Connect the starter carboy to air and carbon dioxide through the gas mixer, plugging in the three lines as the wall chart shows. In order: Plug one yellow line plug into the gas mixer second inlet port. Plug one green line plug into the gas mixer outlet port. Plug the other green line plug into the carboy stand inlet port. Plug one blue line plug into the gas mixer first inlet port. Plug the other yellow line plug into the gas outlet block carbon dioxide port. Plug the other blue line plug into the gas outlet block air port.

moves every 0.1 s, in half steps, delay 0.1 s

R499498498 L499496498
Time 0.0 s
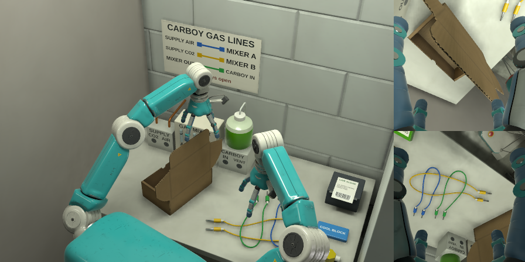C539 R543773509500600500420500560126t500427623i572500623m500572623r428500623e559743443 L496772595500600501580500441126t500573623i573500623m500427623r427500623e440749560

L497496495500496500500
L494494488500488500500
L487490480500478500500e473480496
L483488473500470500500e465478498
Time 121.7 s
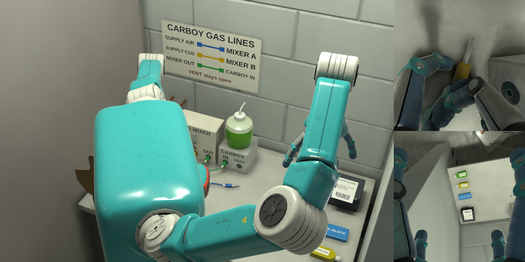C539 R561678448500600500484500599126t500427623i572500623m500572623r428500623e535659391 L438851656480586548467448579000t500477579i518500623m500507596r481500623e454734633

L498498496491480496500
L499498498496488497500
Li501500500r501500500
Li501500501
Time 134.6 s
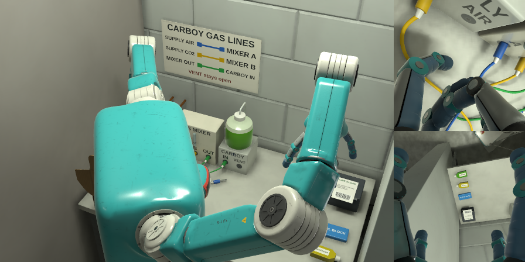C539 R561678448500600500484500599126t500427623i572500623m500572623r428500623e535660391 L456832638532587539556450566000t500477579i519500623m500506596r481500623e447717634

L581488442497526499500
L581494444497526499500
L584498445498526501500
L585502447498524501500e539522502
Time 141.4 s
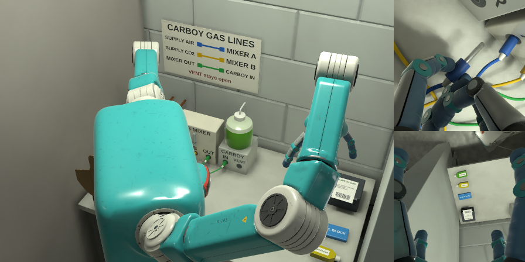C539 R561678448500600500484500599126t500427623i572500623m500572623r428500623e535659390 L457840636523589541542453578000t500477579i516500623m500506596r493500619e450722634

L489514535500488500500
L498510526
L504506516501498502500
L504502507
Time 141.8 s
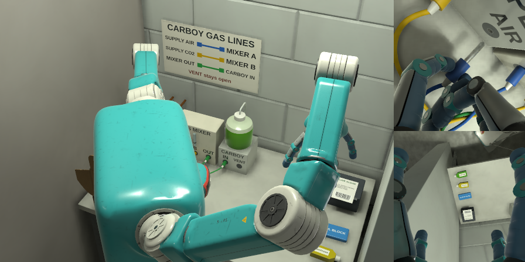C539 R561678448500600500484500599126t500427623i572500623m500572623r428500623e535659390 L455843643519589542536454581000t500477579i516500623m500507596r493500619e450724634

hold
L498498501
hold
L501498502
L504496507496496500500
L506496512494492501500
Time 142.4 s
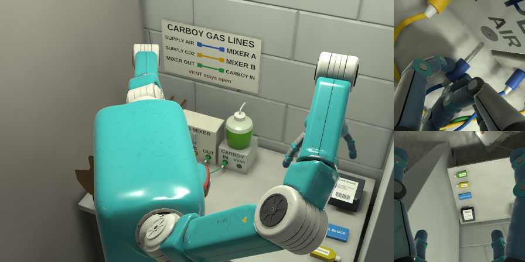C539 R561678448500600500484500599126t500427623i572500623m500572623r428500623e535659390 L455843644519589543536454581000t500477579i516500623m500506597r493500619e450725634

L506496515496494502500
L506496512
L506498512
L505498513
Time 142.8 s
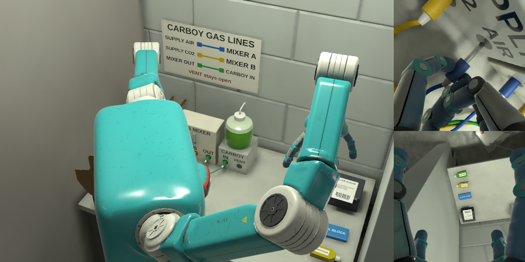C539 R561678448500600500484500599126t500427623i572500623m500572623r428500623e535659390 L457843647516590541533456584000t500477579i516500623m500507596r493500619e451723634

L505498513
L506498515502500499500
L506498515
L507498514
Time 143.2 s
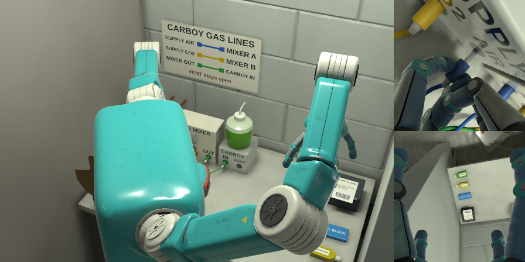C539 R561678448500600500484500599126t500427623i572500623m500572623r428500623e535659390 L458843650516590541533456583000t500477579i516500623m500506597r494500619e451723634

L506496512
hold
L504498507
hold
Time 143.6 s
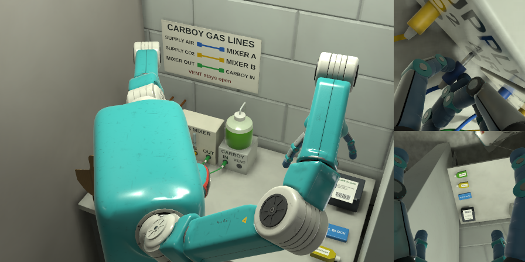C539 R561678448500600500484500599126t500427623i572500623m500572623r428500623e535659390 L458843651516590541533456583000t500477579i516500623m500506596r494500618e451723634

Li502500500r495500501
Li504500500r492500500
Li505500500
Lr492500499
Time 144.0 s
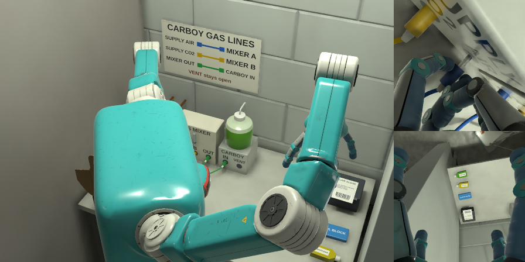C539 R561678448500600500484500599126t500427623i572500623m500572623r428500623e535659390 L459843652516590541533456583000t500477579i518500623m500506597r490500618e451723634

Li501500500r490500503
Li499500500r494500504
Li498500500r498500504
Lr500500503
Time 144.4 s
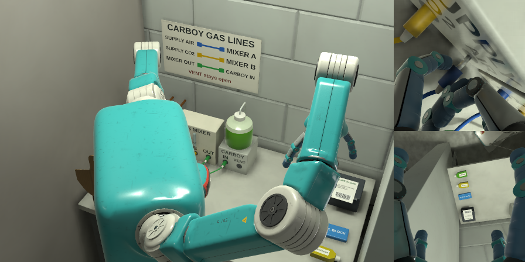C539 R561678448500600500484500599126t500427623i572500623m500572623r428500623e535659390 L459843652516590541533456583000t500477579i519500623m500506596r481500621e451723634

hold
hold
L492502488505502497500
L484508477509506495500
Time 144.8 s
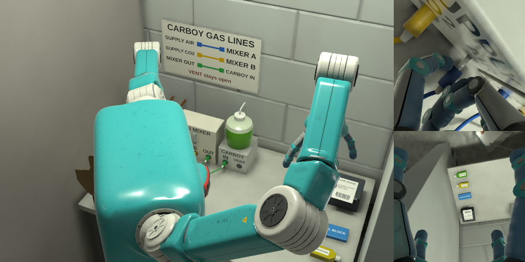C539 R561678448500600500484500599126t500427623i572500623m500572623r428500623e535659390 L459843652517589542533455583000t500477579i518500623m500507596r481500623e451723634

L481510472509508495500
L484508474509506495500
L492504484505504497500
hold
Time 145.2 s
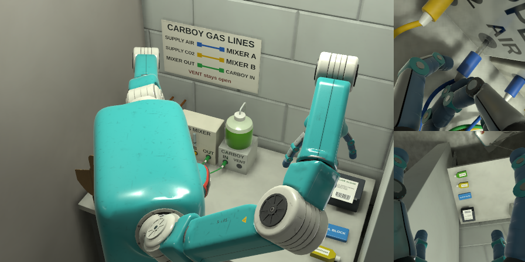C539 R561678448500600500484500599126t500427623i572500623m500572623r428500623e535659390 L455845646522586546536449578000t500477579i518500623m500506597r481500623e450728633

hold
Li492500501r509500500
Li486500495r514500495
Li484500493r515500493
Li484500490r516500491
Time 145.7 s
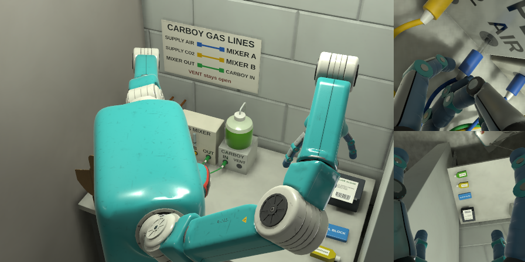C539 R561678448500600500484500599126t500427623i572500623m500572623r428500623e535659390 L455845646522586547536449578000t500477579i509500622m500506596r490500621e450728633

Li485500490r514500492
Li485500489r514500491
Li485500488r514500490
Li486500490r511500493
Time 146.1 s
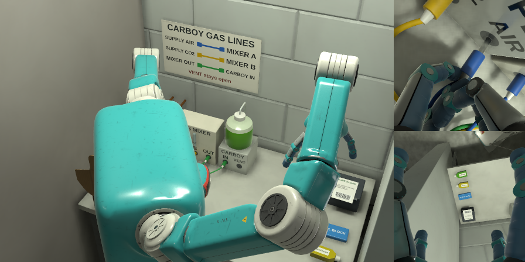C539 R561678448500600500484500599126t500427623i572500623m500572623r428500623e535659390 L455845646522586546536449578000t500477579i504500618m500506596r496500618e450729633

Li490500494r509500494
Li491500495r509500495
Li491500495
hold
Li507500504r492500504
Li512500503r488500503
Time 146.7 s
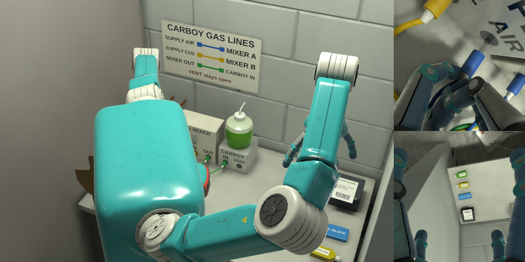C539 R561678448500600500484500599126t500427623i572500623m500572623r428500623e535659390 L455845646522586546536449578000t500477579i505500619m500507596r495500620e450728633

Li512500503
Li510500501r490500502
Li510500502r495500501
Li504500501
